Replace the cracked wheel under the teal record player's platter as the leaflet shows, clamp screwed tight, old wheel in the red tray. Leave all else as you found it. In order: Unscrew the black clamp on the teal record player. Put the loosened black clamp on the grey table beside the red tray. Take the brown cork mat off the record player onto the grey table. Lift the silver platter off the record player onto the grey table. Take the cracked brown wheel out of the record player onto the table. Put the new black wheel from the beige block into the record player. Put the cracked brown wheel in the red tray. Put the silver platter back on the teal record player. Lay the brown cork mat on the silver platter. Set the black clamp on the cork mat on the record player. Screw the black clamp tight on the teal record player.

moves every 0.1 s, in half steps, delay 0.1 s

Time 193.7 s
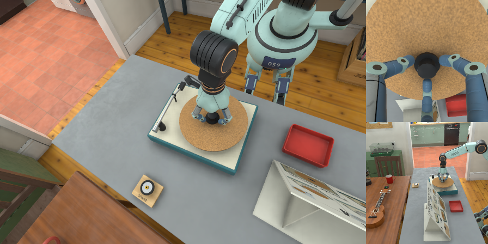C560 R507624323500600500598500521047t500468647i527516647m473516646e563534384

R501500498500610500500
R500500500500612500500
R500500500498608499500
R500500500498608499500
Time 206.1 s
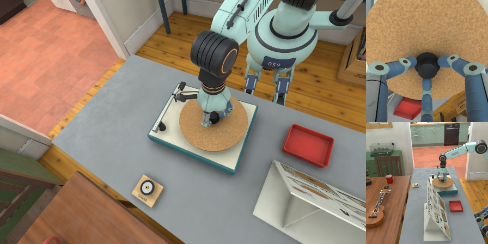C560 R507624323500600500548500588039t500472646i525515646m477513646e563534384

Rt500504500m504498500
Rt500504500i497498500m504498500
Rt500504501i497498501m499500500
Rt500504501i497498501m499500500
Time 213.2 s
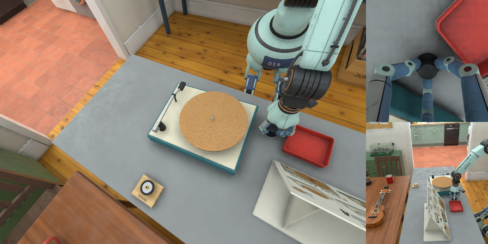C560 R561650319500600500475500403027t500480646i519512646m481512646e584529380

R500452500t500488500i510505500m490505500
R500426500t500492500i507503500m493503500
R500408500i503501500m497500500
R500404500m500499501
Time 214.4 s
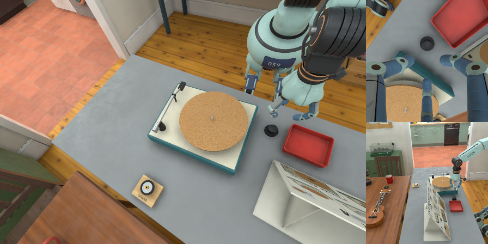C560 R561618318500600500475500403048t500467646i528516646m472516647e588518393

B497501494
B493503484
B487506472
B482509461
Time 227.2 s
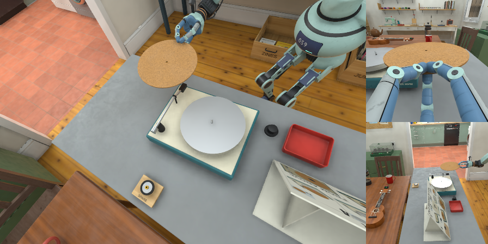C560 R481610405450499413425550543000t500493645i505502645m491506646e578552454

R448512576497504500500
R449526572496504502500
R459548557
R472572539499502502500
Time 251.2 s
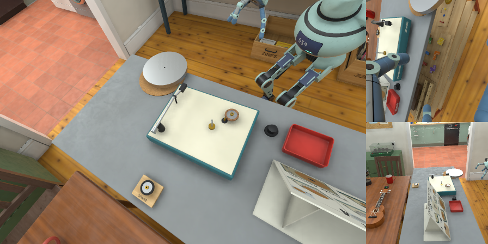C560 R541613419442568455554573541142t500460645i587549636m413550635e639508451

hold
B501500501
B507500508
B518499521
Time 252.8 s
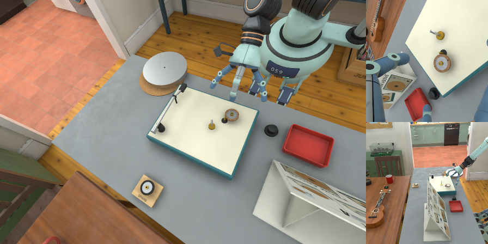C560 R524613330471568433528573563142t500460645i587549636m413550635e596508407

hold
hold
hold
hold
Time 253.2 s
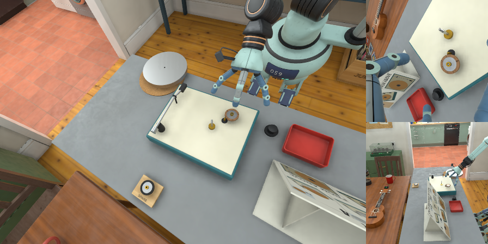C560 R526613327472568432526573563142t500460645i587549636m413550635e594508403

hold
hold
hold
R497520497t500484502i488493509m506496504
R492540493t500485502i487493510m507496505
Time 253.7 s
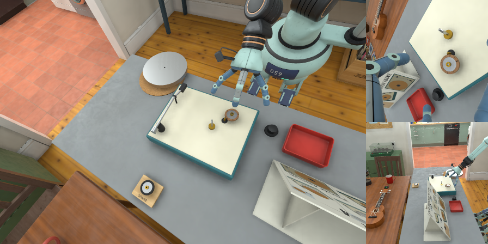C560 R525613327472568432526573563142t500460645i587549636m413550635e594508404

R489550491t500488501i487493509
R491548492t500495500i487493505m512493508
R495542493t500496500i487493502m511493507
R498538496t500491501m511494506
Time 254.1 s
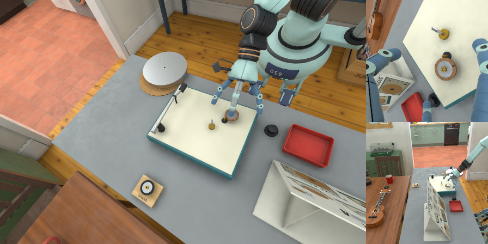C560 R523622325472568432526573563137t500444647i572541646m421546641e586510397

R498534499t500486500i490494500m510495502
R497528500t500488500i490494500m511494501
R499516502t500492499i490494500m510494500
Ri490494500m513496501
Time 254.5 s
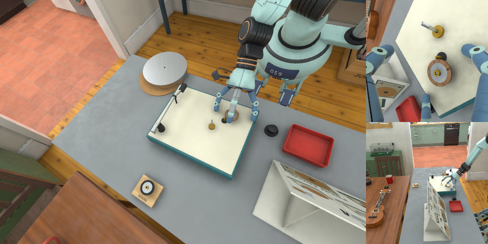C560 R523629325472568432527573563125t500431647i558533647m432535646e581513393

Ri489495500m514497501
Ri489495500m514497500
Ri495498500m512497500
Ri496497500m511496500
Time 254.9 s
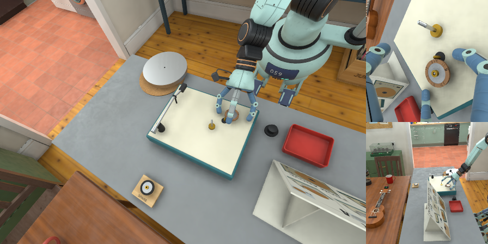C560 R523630325472568432527573563108t500428646i546526647m446529647e580514393

R500500500t500506501i497498500m503499501
Rt500515501i488493499m510495500
Rt500516500i498499500m504498500
Rt500515499
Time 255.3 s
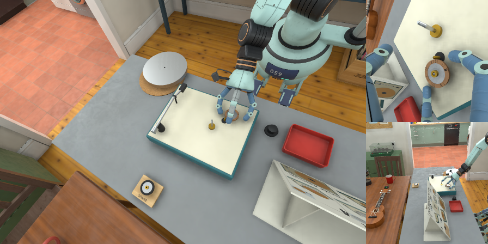C560 R523630325472568432526573563093t500434647i540523646m455526647e580514393

Rt500512499m501500500
Rt500502500i496498499m507496499
Rt500502500i498499500m502499500
R498502499t500512500i490494500m510494500
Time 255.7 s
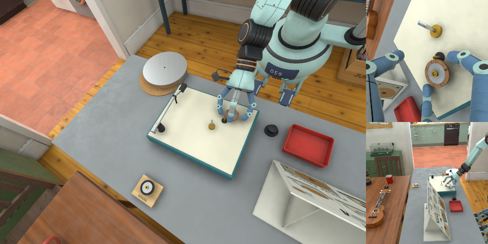C560 R523630325472568432526573563078t500450646i539522646m460523647e580514393

Rt500512500i491495500m510494500
R500502500t500512500i495497500
Rt500505500i496498500m504497500
Rt500505500i500501500m499501500
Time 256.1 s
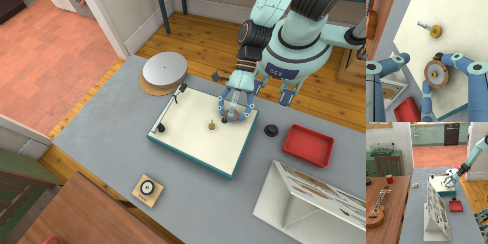C560 R523631325472568432526573563057t500461647i531518646m469517647e580514392

Rt500502500i499500500m501500500
Rt500505499i493496498m508496498
Rt500510497i484491495m517491495
Rt500516494i477487491m524487490
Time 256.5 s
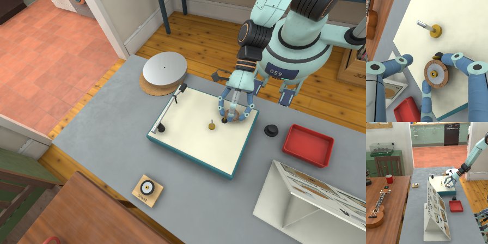C560 R523631325472568432526573563053t500466646i531517647m470517647e580514392

hold
Rt500493503i498503501m501504501
Ri500505502m498506502
Ri500506502m498508502
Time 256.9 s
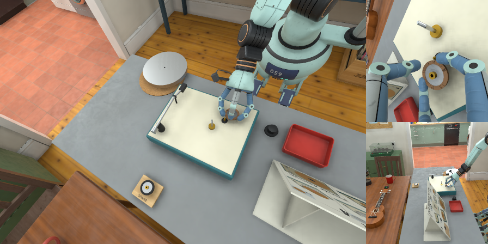C560 R523631325472568432526573563037t500478642i529509645m473508645e580514392

Ri498506500m501507500
Ri497506500m502506500
Ri496505500m503505500
Ri495503499
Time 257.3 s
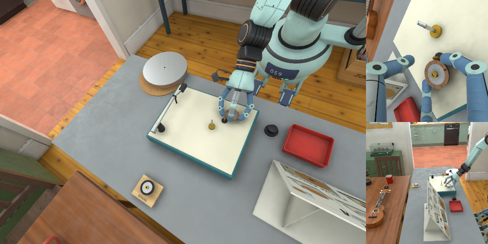C560 R523631325472568432526573563052t500468647i531517647m470518647e580514392

R500496500m504502499
R502488501i494502499m504500499
R502478501i494501499m505499499
R500470503i493500498
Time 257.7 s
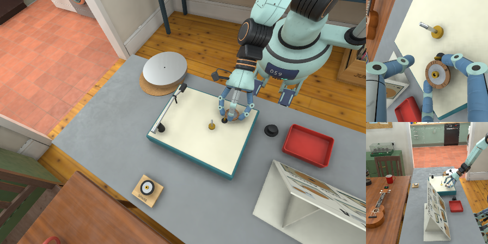C560 R523629325472568432526573563053t500468647i530519648m470520647e581513393

R500466503i493498498m506498498
R502466501i493498498m506497498
R500470500i493497498m507496498
R500484500m508497498
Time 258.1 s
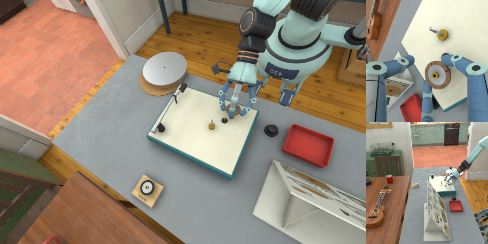C560 R523622325472568432526573563052t500468647i530519647m470518647e586511397

Ri492497498m508497498
Ri492497498m509497498
hold
Ri491497498
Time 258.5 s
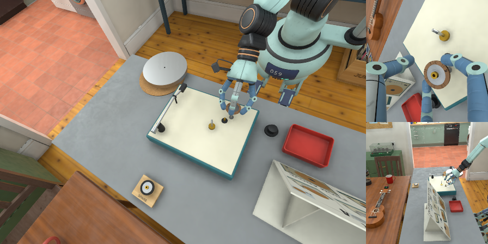C560 R523621325472568432526573563051t500468647i530517647m470516647e587510398

Rm509498498
Ri490497498
R502500501m510498498
Ri490497497
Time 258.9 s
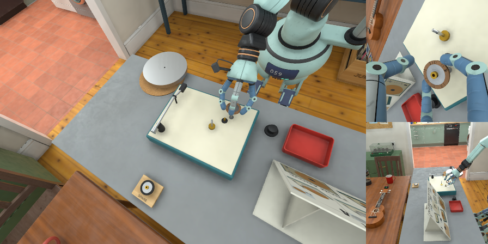C560 R523621325472568432526573563050t500468647i530516647m470516647e587510398

Ri489498497m511498498
Ri489498497
R501500498
R518500492503496500500i488498497
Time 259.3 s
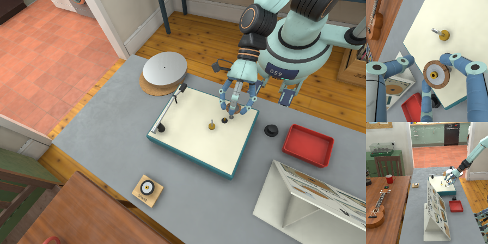C560 R523621325472568432526573563050t500468647i529516647m470516647e587510398

R540500481503492500500m512498497
R563502470506486500500
R581502461507482498500i501500501m501500500
R590502456507480498500i507502502m493501502
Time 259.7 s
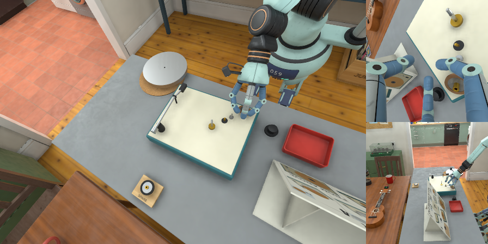C560 R533621320477570433522571567036t500468647i519514644m481514644e590509399

R593502456507478498500i508502502m492502502
R592502455507478498500m494501501
R594502454508478497500i503501501
R594502454508478497500
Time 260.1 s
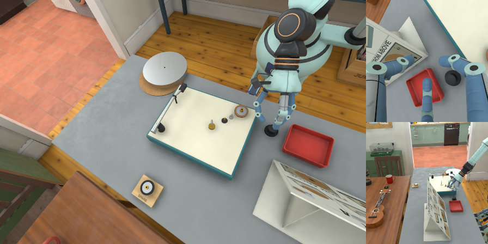C560 R554621311488574434511567573046t500468647i526516646m474516646e593509400

R592502455507478498500
R592508455507478498500
R589516455507478498500
R565538467505484497500
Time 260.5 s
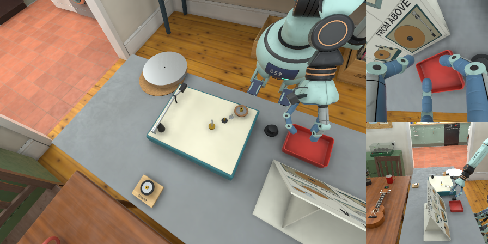C560 R575623301499578438500562578047t500468647i527516647m473516646e594509397

R540564481504490498500
R519576490501494498500
R508580497
R500572500
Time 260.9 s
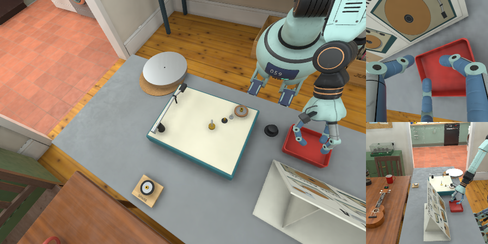C560 R583637297504580440495560580047t500468647i527516647m473516646e592514385

R499558502
R499536502
R499516502
hold
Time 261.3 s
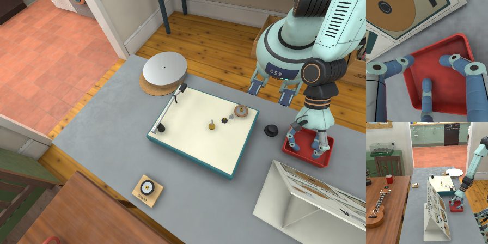C560 R583647297504580440495560580047t500468647i527516647m473516646e589519375

hold
R500476500t500491500i509505500m491505500
R500450500t500488500i511506500m489506500
R502430501
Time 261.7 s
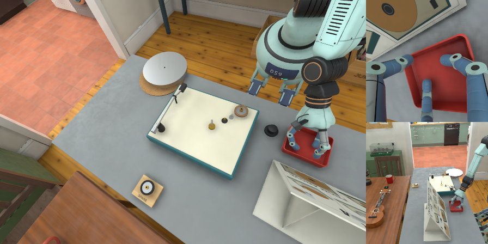C560 R583644297504580440495560580056t500463647i531518647m469518647e589519376

R500424500
R488422505500504500500
R473424516497508500500
R454442532496512502500
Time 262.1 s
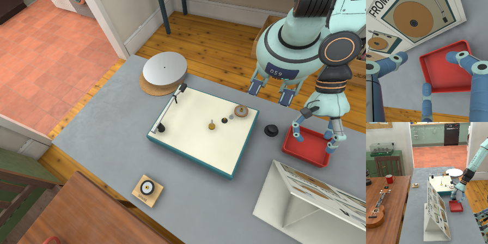C560 R581627298503579439496561579071t500456647i538522647m462522646e593512390

R438470545494516500500
R427490551494520500500
R423500553493522502500
R425502551493522502500
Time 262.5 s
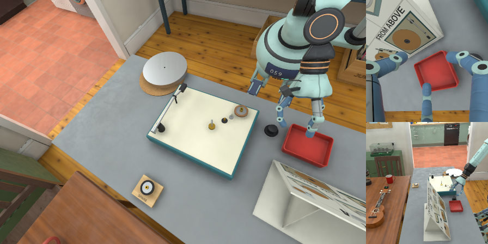C560 R567621308494576436506564576072t500456647i538522647m462522646e595508401

R423504553493522502500
R423504553493522502500
R425502551493520502500
R426502550492520503500
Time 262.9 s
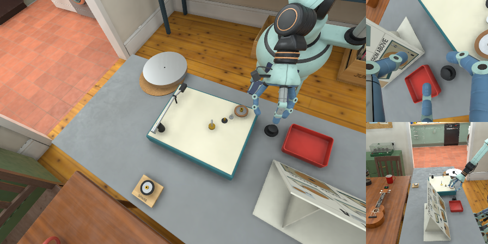C560 R550621319484572433517569570072t500456647i538522647m462522646e596508403

R427502548493522502500
R438502542495518503500
R451500532496514502500
R474500518499508502500
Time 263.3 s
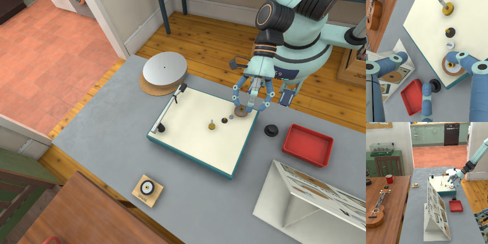C560 R535622329474569432525573564072t500456647i538522647m462522646e594508402

R490500505
R499500502
hold
R500500500t500502500i498499500m502499500
R500512500t500504499i495497499m504498499
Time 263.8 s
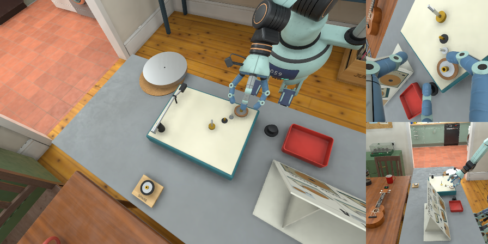C560 R533622330472568433526573563072t500456647i538522647m462522646e593508402

R499528502t500501500i499499500m501500500
R496536502t500505499i494496499m506497499
R496536502t500500501i501500500m500500501
R499532502
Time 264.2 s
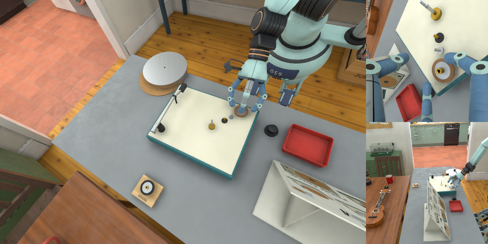C560 R532628330472568433526573563063t500460646i534519646m466520646e589510399

R502526501
R500516500i501501500
hold
hold
